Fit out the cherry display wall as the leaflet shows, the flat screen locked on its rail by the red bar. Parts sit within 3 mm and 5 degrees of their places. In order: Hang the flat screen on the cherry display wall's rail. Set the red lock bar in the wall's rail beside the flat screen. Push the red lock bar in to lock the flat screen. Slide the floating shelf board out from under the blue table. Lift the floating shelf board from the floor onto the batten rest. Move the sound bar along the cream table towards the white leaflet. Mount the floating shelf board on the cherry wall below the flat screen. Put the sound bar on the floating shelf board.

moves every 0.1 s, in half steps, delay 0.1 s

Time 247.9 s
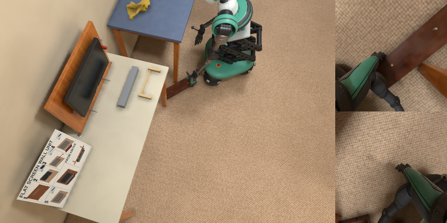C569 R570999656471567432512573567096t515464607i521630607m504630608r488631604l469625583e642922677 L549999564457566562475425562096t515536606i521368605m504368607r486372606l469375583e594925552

Lm500505502r501502502 B504484508
Li500505504m500504503r501500500 B504489507
Li500506504r501499499 B508480511
Li500507505m500505503r501498499 B513467517
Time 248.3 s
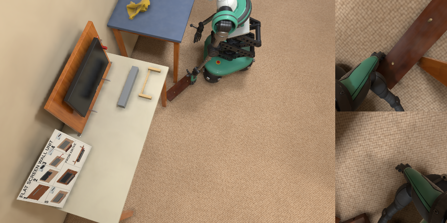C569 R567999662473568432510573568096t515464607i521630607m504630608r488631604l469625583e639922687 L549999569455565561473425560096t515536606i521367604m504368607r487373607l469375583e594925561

Li500508506r501499499 B514463518
Li500509507r500498498 B511471514
Li501510507m500504502r500498498 B505487507
hold
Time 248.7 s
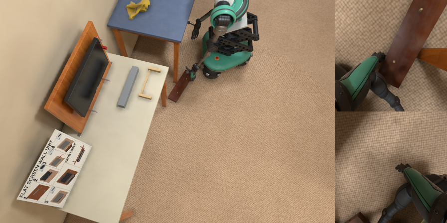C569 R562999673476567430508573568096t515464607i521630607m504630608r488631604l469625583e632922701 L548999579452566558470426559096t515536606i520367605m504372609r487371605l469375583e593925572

Li502510507m500502501r500499499
Li503510506m500501500
Li503509506m500498499
Lm500496498
